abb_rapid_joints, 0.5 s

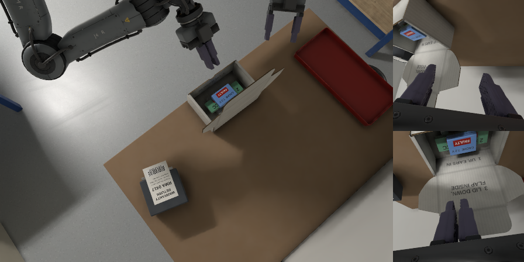R joints 31 27 -64 122 6 -94 63, 473 -50 238, 68 -3 -74, 4 100 0, 9. L joints 23 58 -46 108 -28 -10 57, 525 191 173, 55 -58 -59, 71 70 -2, 70. Torso joints 571. Base. Camera 720 -323 939, -18 16 -97, 65 76 0
T_ROB_R: MoveAbsJ [31.4,27.1,-64.5,121.9,6.1,-94.3,63.0], vmax, fine, tool0;
T_ROB_R: g_MoveTo 9.1;
T_ROB_L: MoveAbsJ [23.3,58.2,-46.1,107.6,-28.3,-10.3,57.4], vmax, fine, tool0;
T_ROB_L: g_MoveTo 70.3;
Set_torso [571.1];
Set_base [0.0,0.0,0.0];

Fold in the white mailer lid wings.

T_ROB_R: MoveAbsJ [34.4,20.2,-62.2,118.7,5.7,-98.9,60.4], vmax, fine, tool0;
T_ROB_R: g_MoveTo 0.0;
T_ROB_L: MoveAbsJ [36.6,51.8,-50.3,90.3,-42.4,10.6,42.4], vmax, fine, tool0;
Set_base [-0.2,0.1,0.0];
